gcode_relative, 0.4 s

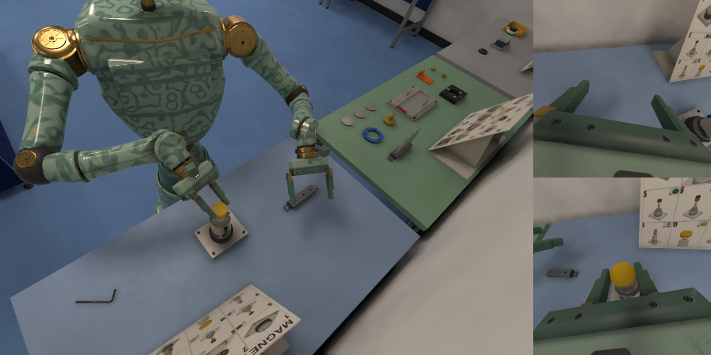R 514 51 182, 68 43 -59, 54 -84 0, 42. L 551 328 157, 81 -11 -57, -13 -99 0, 110. Base. Camera 866 -15 855, -50 28 -82, 35 93 10

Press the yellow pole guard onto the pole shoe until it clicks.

T1 G91 G1 X-2.0 Y-1.4 Z1.9 A0.0 B0.0 C0.0 S58.2
